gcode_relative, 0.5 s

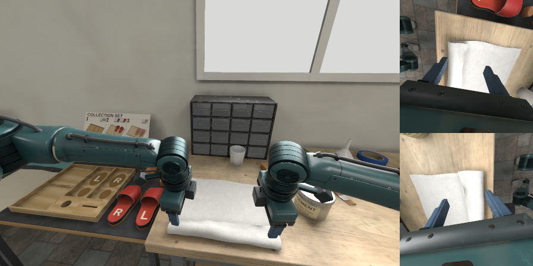R 437 -124 95, 24 -6 -97, -97 -10 -24, 76. L 441 113 91, 25 5 -97, 97 -8 24, 76. Base. Camera 121 12 464, 91 12 -40, 14 -99 0

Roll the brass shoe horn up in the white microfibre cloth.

T1 G91 G1 X10.7 Y48.4 Z-12.4 A-42.7 B-6.0 C46.1 S98.9
T2 G91 G1 X8.5 Y18.6 Z-12.5 A41.2 B-8.5 C-44.5 S98.7
